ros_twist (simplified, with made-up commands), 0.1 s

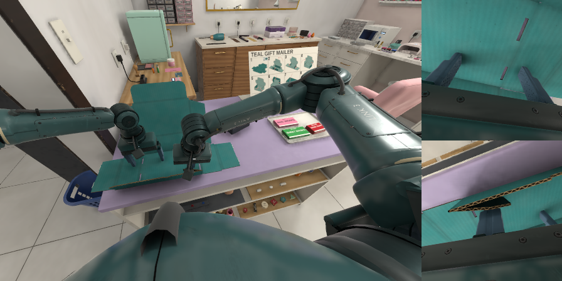R 398 -20 32, 16 13 -98, 7 99 15, 0. L 484 135 15, 1 0 -100, 1 100 0, 96. Base. Head -14 46. Camera 106 -21 459, 68 -17 -72, -25 -97 0

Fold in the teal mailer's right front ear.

right_twist: {linear: {x: -0.005, y: 0.012, z: -0.003}, angular: {x: 0.00, y: 0.00, z: 0.00}}
right_gripper: {position: 0.000}
left_twist: {linear: {x: 0.000, y: 0.000, z: 0.000}, angular: {x: 0.00, y: 0.00, z: 0.00}}
left_gripper: {position: 0.096}
cmd_vel: {linear: {x: 0.000, y: 0.000}, angular: {z: 0.00}}
head: {pan: 0.00, tilt: 0.00}
